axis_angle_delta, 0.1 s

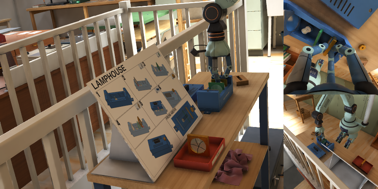R 470 39 73, -2 6 -100, 5 -100 -6, 7, tips 0 -16 147, 6 6 145, -8 6 145. Base. Camera 12 1350 521, 50 -80 -33, -87 -48 -13

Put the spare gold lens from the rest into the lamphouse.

position: 0.0 0.0 0.0; gripper: 1.5; thumb: 0.0 -0.5 -0.1; index: 0.6 0.2 0.0; middle: -0.5 0.2 0.0
